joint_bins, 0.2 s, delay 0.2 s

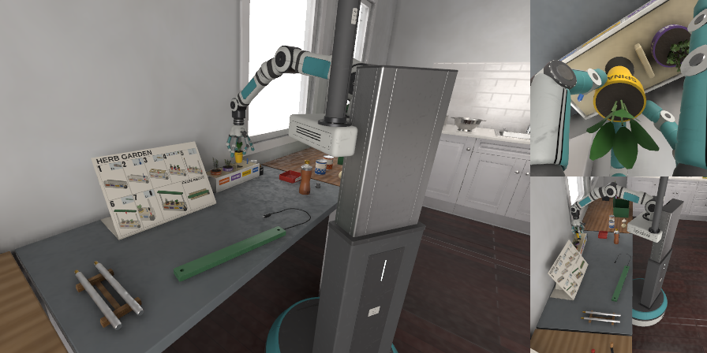R joints -20 71 55 0 54 -17, 715 240 163, -1 0 -100, 80 60 -1, 51, tips 0 -33 146, 100 -33 140, 20 28 147, -19 27 147, -92 -30 144. Torso joints 877. Base. Camera -663 626 547, 87 -35 -35, -36 -93 4

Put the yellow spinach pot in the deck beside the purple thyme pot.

128 128 129 129 127 127 59 128 128 128 128 128 128 128 128 128 128 128 128 128 128 128 128 128 128 128
